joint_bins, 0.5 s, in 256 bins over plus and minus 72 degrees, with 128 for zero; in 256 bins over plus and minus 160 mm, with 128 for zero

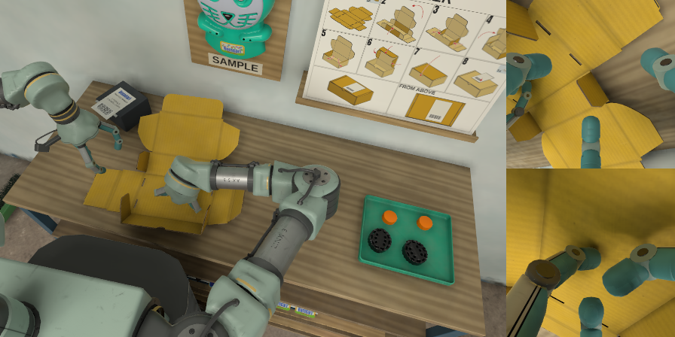R joints 79 27 -100 119 -148 82 83, 448 -20 17, 29 26 -92, -95 16 -25, 10, tips 0 1 145, 16 10 108, -16 10 108. L joints 91 48 -87 114 -114 99 117, 448 176 138, 0 -21 -98, 15 97 -20, 76, tips 0 52 147, 37 -22 147, -37 -21 147. Torso joints 343. Base. Camera 13 -274 884, 54 7 -84, 19 -98 4

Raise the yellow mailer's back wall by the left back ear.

128 128 128 128 128 128 128 45 128 128 128 128 128 128 128 128 128 128 123 127 128 123 129 136 86 128 116 128 121 132 127 134 131 127 128 128 128 128
